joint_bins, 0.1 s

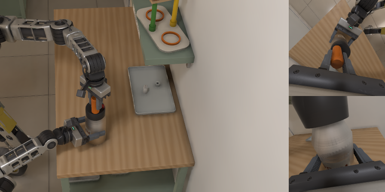R joints 38 19 -56 92 -147 19 8, 544 81 78, 62 77 -17, 78 -63 0, 81. L joints 103 7 -83 50 -85 105 -69, 550 59 239, 0 0 -100, -92 40 0, 28. Torso joints 326. Camera 998 -906 1475, -18 64 -74, 94 34 7

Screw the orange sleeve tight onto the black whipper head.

128 128 128 128 128 128 128 165 128 128 129 128 127 128 86 46 128
